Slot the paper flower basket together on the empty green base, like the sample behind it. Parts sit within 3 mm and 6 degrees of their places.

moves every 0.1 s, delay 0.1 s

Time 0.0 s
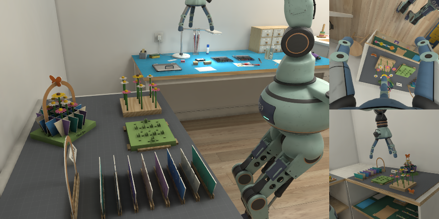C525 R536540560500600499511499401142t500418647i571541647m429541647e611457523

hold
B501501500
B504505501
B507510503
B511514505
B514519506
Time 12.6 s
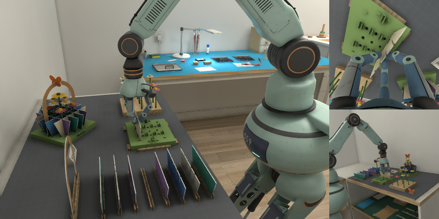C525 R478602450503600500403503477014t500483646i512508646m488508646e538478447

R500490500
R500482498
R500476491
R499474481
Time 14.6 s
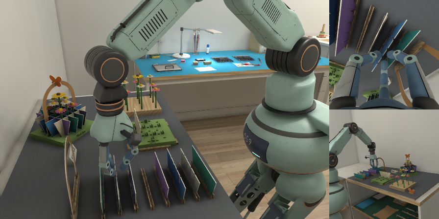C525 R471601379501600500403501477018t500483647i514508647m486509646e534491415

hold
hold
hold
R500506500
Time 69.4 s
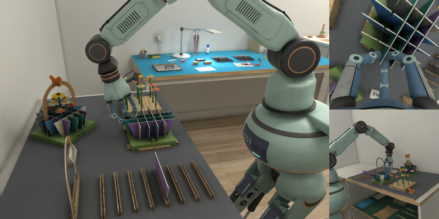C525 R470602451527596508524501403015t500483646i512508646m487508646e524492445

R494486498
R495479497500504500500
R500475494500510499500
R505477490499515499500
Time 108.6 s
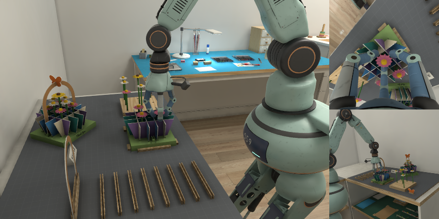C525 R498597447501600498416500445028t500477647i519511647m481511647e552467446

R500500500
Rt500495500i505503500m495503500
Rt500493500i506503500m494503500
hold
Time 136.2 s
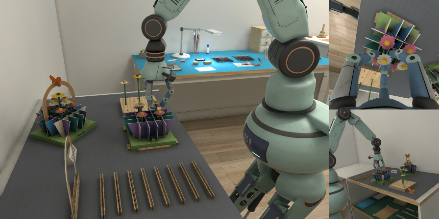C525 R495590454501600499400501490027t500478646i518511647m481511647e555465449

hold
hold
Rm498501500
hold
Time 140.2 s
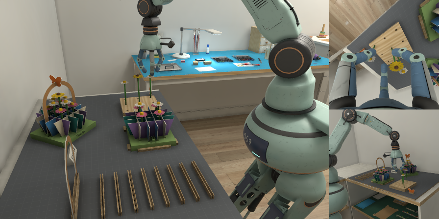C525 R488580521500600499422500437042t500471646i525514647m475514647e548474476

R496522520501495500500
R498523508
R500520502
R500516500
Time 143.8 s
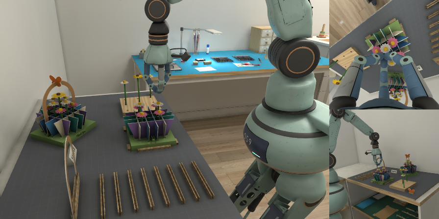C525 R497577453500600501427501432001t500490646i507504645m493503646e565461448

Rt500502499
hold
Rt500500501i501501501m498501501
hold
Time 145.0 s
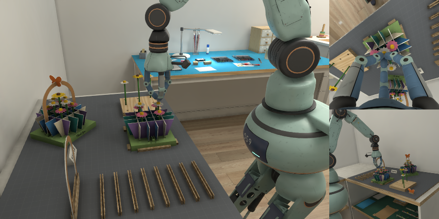C525 R497583453501600500427501432003t500490647i508505646m492504647e561462448

R499505501
R496501502
R495501502
R495501502m500501500
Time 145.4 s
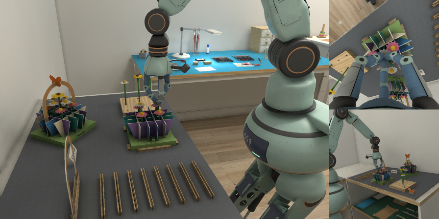C525 R496586453500600500427500432003t500490647i508505646m492504647e559463448

R496500503
R496500502
hold
hold
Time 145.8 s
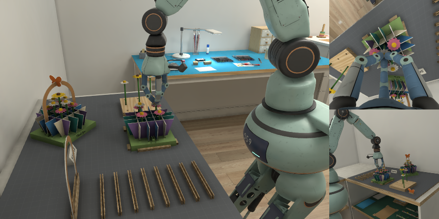C525 R495586454500600500427500432003t500490647i508505646m492505647e558464449

R500500500
hold
hold
hold
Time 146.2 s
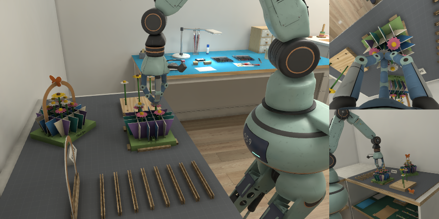C525 R494586454500600500427500432003t500490647i508505646m492505647e557464449

R502500499i500500501
R503500499
R503500498
R503501498
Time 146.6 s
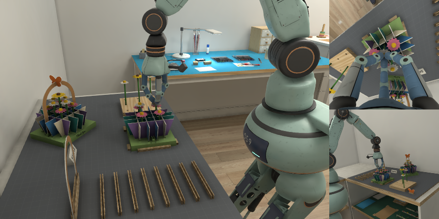C525 R495586454500600500427500432003t500490647i508505647m492505647e558464448

R504501498
R504500498i500500499
hold
hold
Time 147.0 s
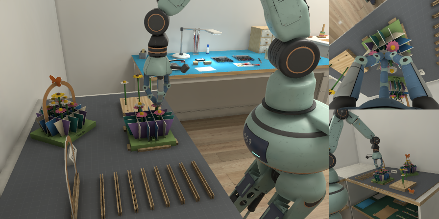C525 R497586453500600500427500432003t500490647i508505647m492505647e559463448

hold
hold
hold
Rm500499500
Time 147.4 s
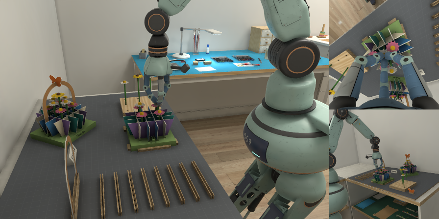C525 R497586453500600500427500432003t500490647i508505646m492505647e559463448

hold
hold
R500499500
R500498500
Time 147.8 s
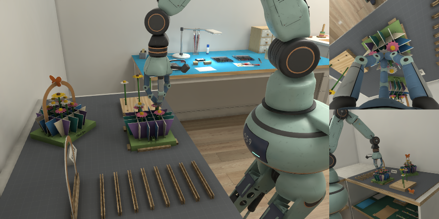C525 R497586453500600500427500432003t500490647i508505646m492504647e559463448

R500496500
R500494500
R500488500m500501500
R500484500
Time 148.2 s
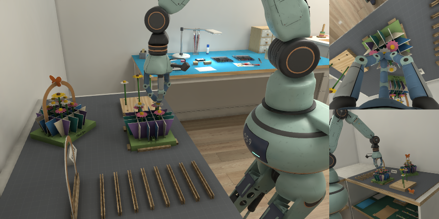C525 R497584453500600500427500432003t500490647i508505646m492504646e560463448

R500489500
hold
R500500500
hold
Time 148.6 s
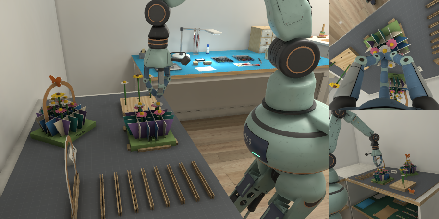C525 R497580453500600500427500432003t500490647i508505646m492505647e563461448

R500499501t500494500i505503500m495503500
R499496508t500482500i515509500m485509500
R497493518t500482499i516509500m484509500
R495493530
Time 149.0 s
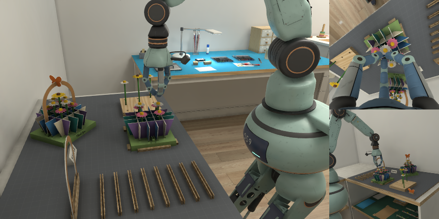C525 R497579455500600500427500432014t500484647i513507646m487508646e563461448

R494494541t500495500
R493496547
R493498550i501501500
R492500551
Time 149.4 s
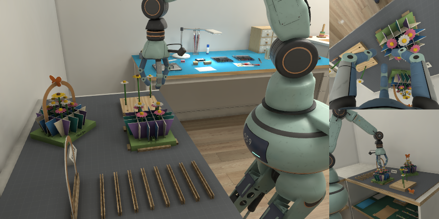C525 R494576471500600500427500432041t500471647i524514646m476514646e562462453

R492501551
R492503551
R492504551
R493505551
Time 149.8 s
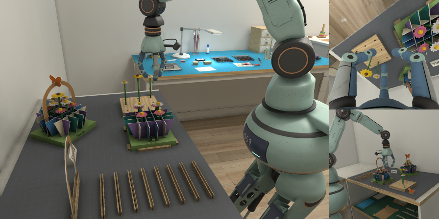C525 R491577494500600499427500432042t500471647i525514646m475514646e556466462

R493506551501500501500
R493508550
R492510547
R493514541
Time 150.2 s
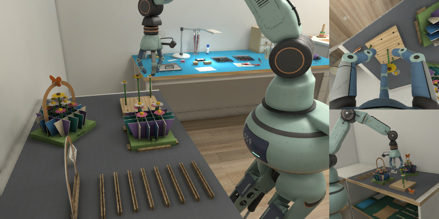C525 R489579517500600499427499431042t500471647i525515646m475514646e549472473

R495518532
R498521518
R499522506
R499519501
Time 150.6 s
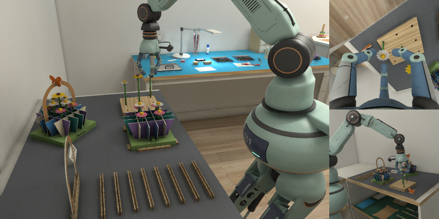C525 R487587531500600499427499431042t500471647i525515646m475514646e544480482

R500516500
R500509500
hold
hold
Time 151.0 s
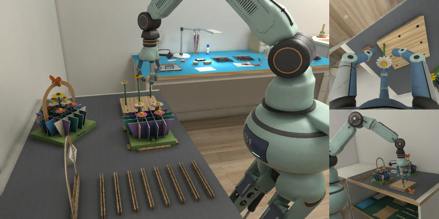C525 R486594531499600500427500431042t500471647i525515646m475514646e541482484

hold
R500492500
R500484500
R501479500
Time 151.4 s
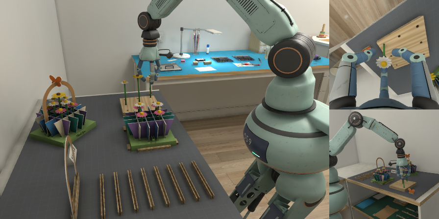C525 R486592531499600500427500431042t500471647i525515646m475514646e542482484

R500478500
R500486500
hold
hold
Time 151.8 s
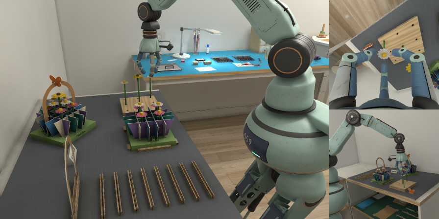C525 R487584531499600500427500431042t500471647i525515646m475514646e545479482

hold
R501493494t500505500i496498500m504498500
R502486487
R504483475t500506500i496498500m504498500
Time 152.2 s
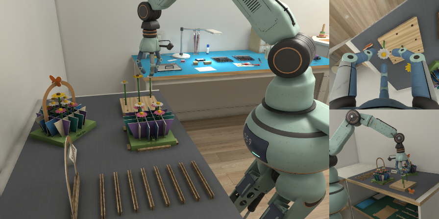C525 R487583530499600500427500431040t500472647i524514646m476514646e545478481

R505485464t500505500i496498500m504497500
R506488456t500505500i496498500m504497500
R507491452t500505500i496498500m504497500
R508493450t500505500i496497500m504498500
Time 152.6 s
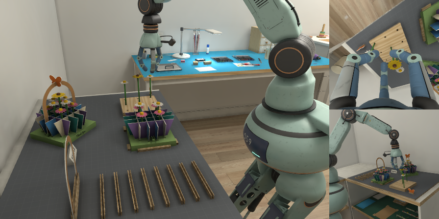C525 R488577515499600500427500431028t500479647i519512646m481511647e551471472

R508495450t500505500i496497500m504498500
R507497451t500505500i496497500m504498500
R507498450t500505500i496498500m504498500
R508499449t500505500i496498500m504497500
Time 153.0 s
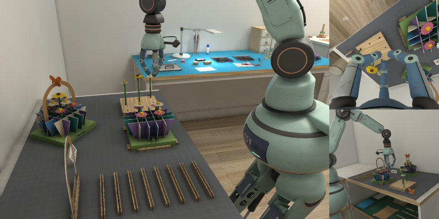C525 R491575494499600501427500431017t500485647i515509646m485509647e557465461

R508500449i496498500m505497500
R507501450i496497500
R507502451t500503499i497498499m503498499
R507503456t500504498i496498498m504498498
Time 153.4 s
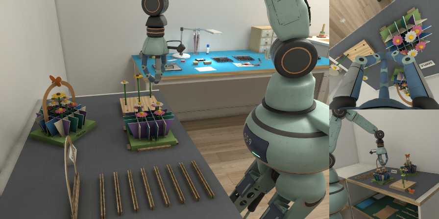C525 R494574471500600501427500431006t500490647i511506647m490506647e563461453

R506505463t500499500i499499500m501500500
R504506473t500498501
R502507483i500500501
R500504492
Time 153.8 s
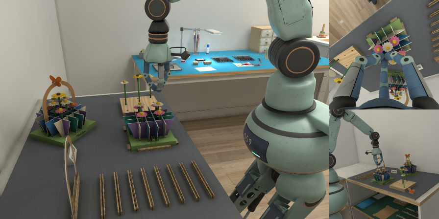C525 R497576455500600501427501431003t500491646i509505646m492505646e565460448

R500501498
hold
hold
hold
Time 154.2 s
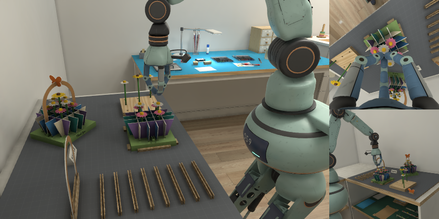C525 R497578452500600500427500431004t500490647i508505647m491505647e565461448

hold
hold
R500506500
R501512500
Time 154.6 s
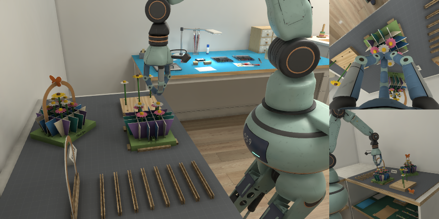C525 R497578453500600500427500431004t500490647i508505647m491505647e565461448

R500514500
R500515500
R501513500
R500510501
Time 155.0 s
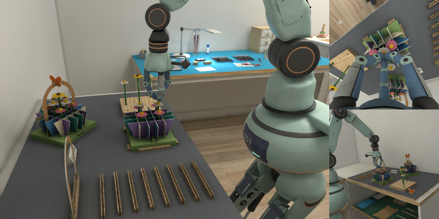C525 R497583453500600500427500431004t500490647i508505647m491505647e561462448

R498505502
R496501502
R496501502
R496501503t500501499
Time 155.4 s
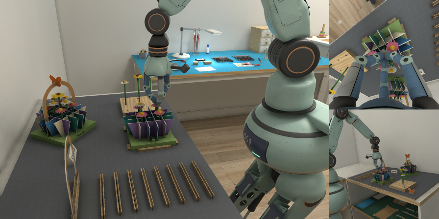C525 R496586453500600500427500431004t500490647i508505647m491505647e559463448

R496500503
R496500503m501499500
hold
hold
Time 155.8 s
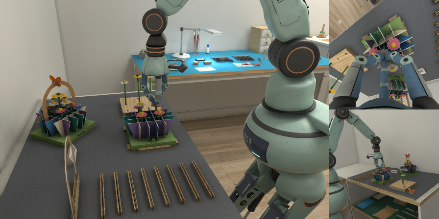C525 R494586454500600500427500432003t500491646i508505647m491505647e558464449

hold
hold
hold
Rm500500499
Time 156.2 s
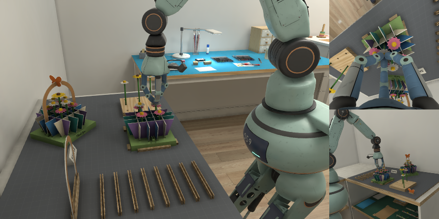C525 R494586455500600500427500431003t500491646i508505647m492505647e558464449

R501500499
R503500498
R504500498
R504501498m500500501
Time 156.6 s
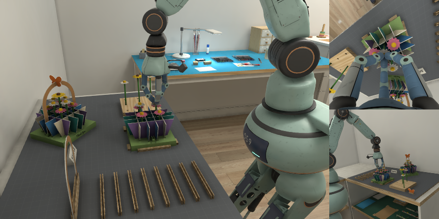C525 R495586454500600500427500431003t500491646i508505647m492505646e558464448

R503501498
R503500498
Rt500500501
hold
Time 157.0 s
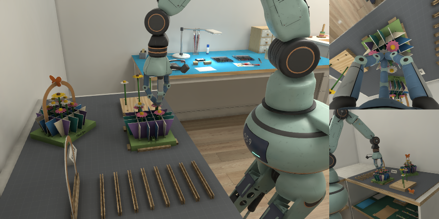C525 R496586453500600500427500431003t500491646i508505647m492505647e559463448

hold
hold
hold
hold
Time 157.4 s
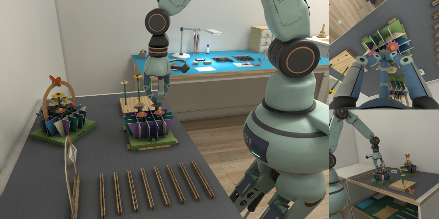C525 R496586453500600500427500431003t500491647i508505647m492505647e559463448

Rt500499499m500500499
hold
R500499500
R500497500
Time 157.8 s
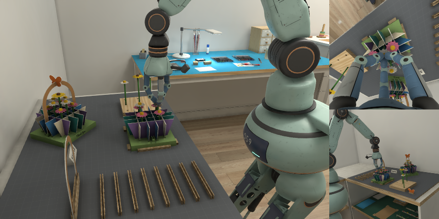C525 R496586453500600500427500431003t500490646i508505647m492505646e559463448

R500496500
R500494500t500501501m500500501
R500488500
R500485500
